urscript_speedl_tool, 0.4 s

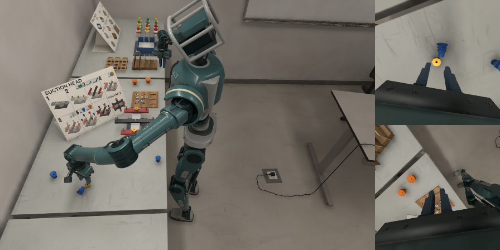R -104 926 1438, -1 100 -1, 94 1 -34, 14. L -417 1059 619, -1 100 0, -91 -1 42, 34. Base. Camera 1970, 5 72 69, 100 -7 0

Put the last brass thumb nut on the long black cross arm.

speedl(in_tool([0.000, 0.000, 0.000, 0.00, 0.00, 0.00]), a=5) # right
rq_move(222) # right
speedl(in_tool([0.000, 0.000, 0.009, 0.00, 0.01, 0.00]), a=5) # left
rq_move(176) # left
set_base([0.000, 0.000, 0.000])
